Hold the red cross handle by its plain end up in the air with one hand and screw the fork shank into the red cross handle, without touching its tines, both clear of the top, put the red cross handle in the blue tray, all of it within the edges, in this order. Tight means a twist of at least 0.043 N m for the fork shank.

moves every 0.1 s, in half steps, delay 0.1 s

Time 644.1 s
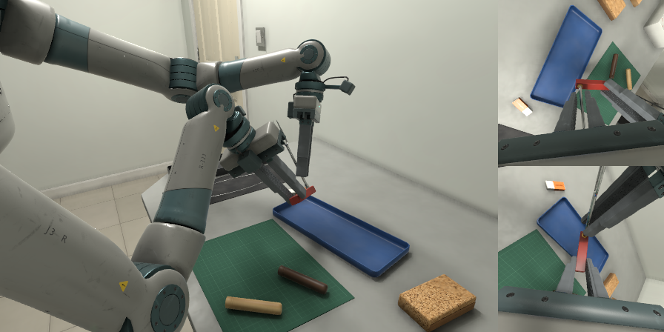C524 R518592406561579511577445469021e456585330 L523589424484591461482459411019e450537470

L498510478443400576500
L500510480442406572500
L502506486458432552500
L501502492477464528500
hold
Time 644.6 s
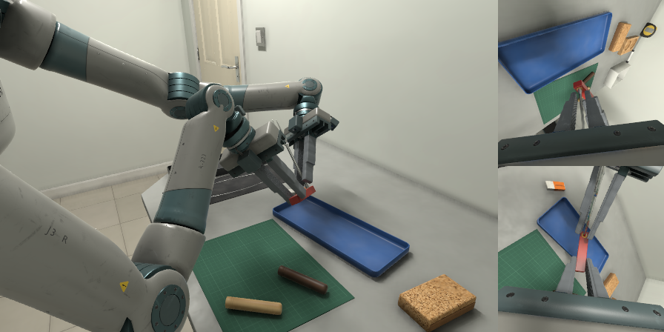C524 R518592406561579511577444470021e456585330 L523592421485558420561441446019e448546464

hold
hold
L498502498
L498506498502500498482
L498506498
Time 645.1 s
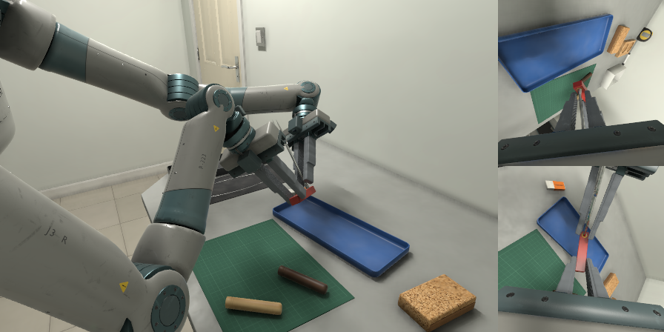C524 R518592406561579511577445469021e456585330 L523592420486556418563441449018e448547464

hold
hold
L496500498504508496500
L494502497519540478500
L494504499537576458500
